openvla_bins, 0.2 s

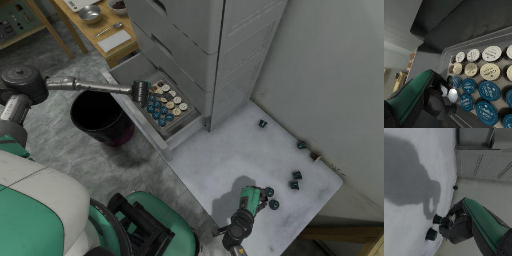R 251 249 755, 81 16 57, -12 -89 43, 11, tips 15 29 124, 16 67 125, 6 43 67, -10 40 60, -21 39 54. L -209 -122 929, -27 46 85, -2 88 -48, 27, tips 15 -18 124, 15 -76 125, 7 -44 73, -10 -39 63, -22 -40 57. Base. Camera 850, -3 -43 -90

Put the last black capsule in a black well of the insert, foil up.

104 106 124 129 133 105 0 128 128 128 128 128 128 128 128 126 129 129 127 128 129 127 130 126 117 122 133 128 73 128 128 128 128 128 128 128 128 129 128 128 128 128 129 129 128 128 128
